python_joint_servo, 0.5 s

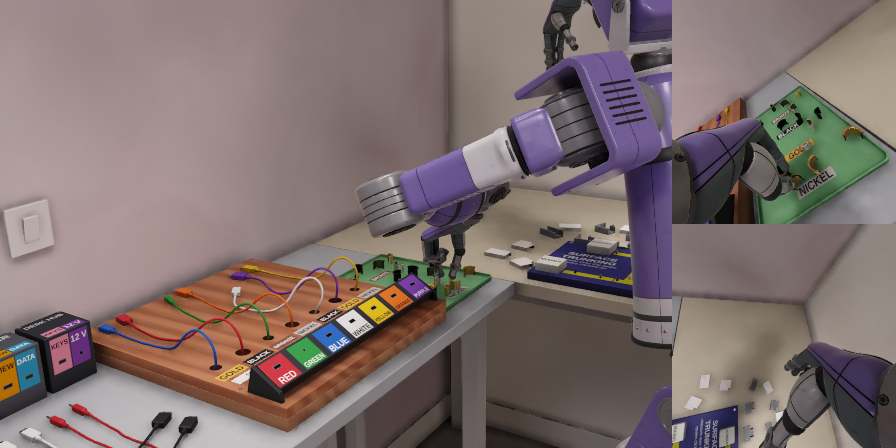R joints 133 26 -88 16 -97 107 -172, 562 -368 438, -44 18 -88, 83 -29 -47, 96, tips 15 -12 123, 21 106 124, 4 106 125, -13 107 122. L joints 78 39 -87 120 28 -94 100, 430 106 55, -5 -1 -100, -94 -34 5, 3, tips 15 -34 124, 16 -60 126, 6 -43 74, -10 -40 66. Torso joints 491. Base. Camera -763 1141 645, 80 -52 -29, -55 -83 -5
right.servo_j([2.325, 0.460, -1.529, 0.275, -1.701, 1.863, -2.996])
right.gripper.move(0.096)
right.move_thumb(0.015, -0.012, 0.123)
right.move_index(0.021, 0.106, 0.124)
right.move_middle(0.004, 0.106, 0.125)
right.move_ring(-0.013, 0.107, 0.122)
left.servo_j([1.354, 0.686, -1.524, 2.097, 0.491, -1.640, 1.749])
left.gripper.move(0.003)
left.move_thumb(0.015, -0.034, 0.124)
left.move_index(0.016, -0.060, 0.126)
left.move_middle(0.006, -0.043, 0.074)
left.move_ring(-0.010, -0.040, 0.066)
torso.move(0.491)
base.move(0.000, 0.000, 0.000)

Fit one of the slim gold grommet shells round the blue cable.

right.servo_j([2.325, 0.460, -1.529, 0.274, -1.701, 1.863, -2.996])
left.servo_j([1.343, 0.684, -1.529, 2.087, 0.476, -1.629, 1.751])
left.gripper.move(0.004)
left.move_thumb(0.015, -0.033, 0.125)
left.move_index(0.016, -0.061, 0.125)
